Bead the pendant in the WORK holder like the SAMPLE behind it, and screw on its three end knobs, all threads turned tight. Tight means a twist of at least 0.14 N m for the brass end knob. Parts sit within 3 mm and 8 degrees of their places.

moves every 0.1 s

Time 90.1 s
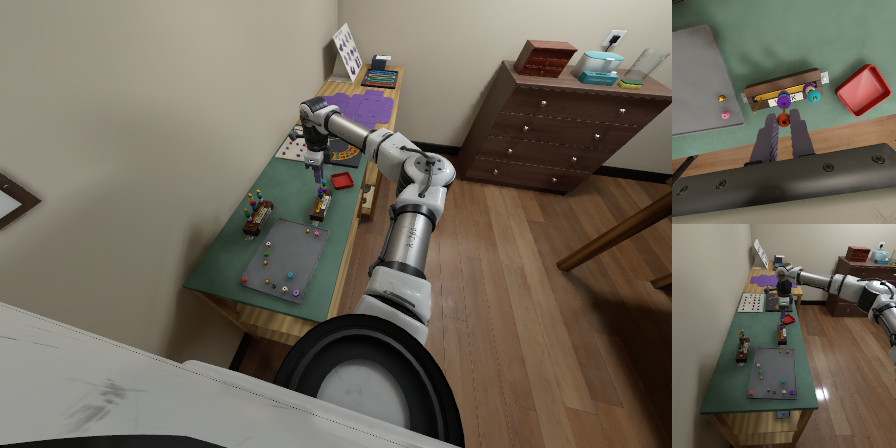C552 R487631405500600500526500596016e541571333

R500511500
R500513500
R500517500
R500519500
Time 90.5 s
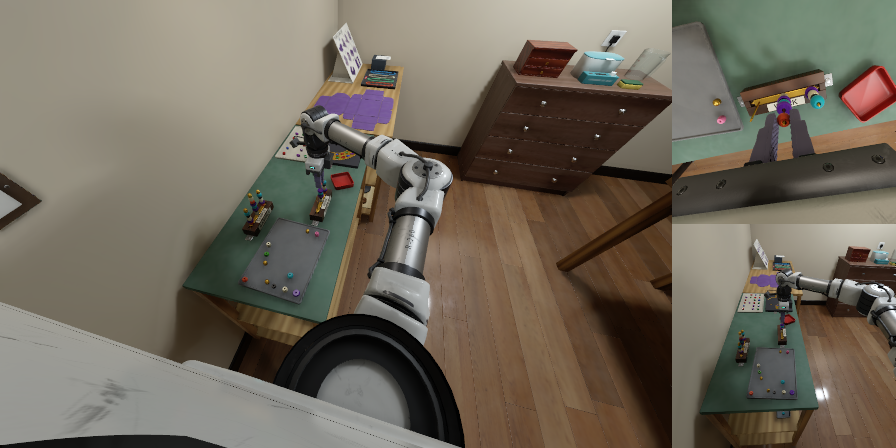C552 R487638405500600500526500596016e541573333

R500518500500500500510
R500511500500500500507
R500504500
hold
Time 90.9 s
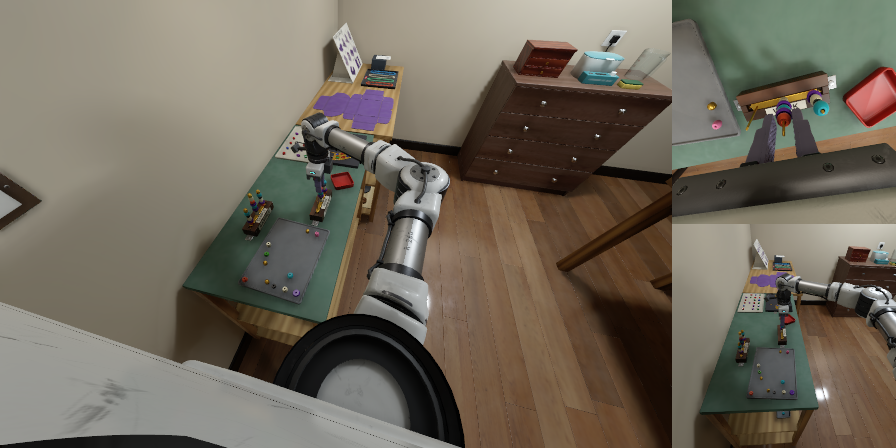C552 R487642405500600500526500596023e541576334

hold
hold
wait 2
R500490500
R500479500
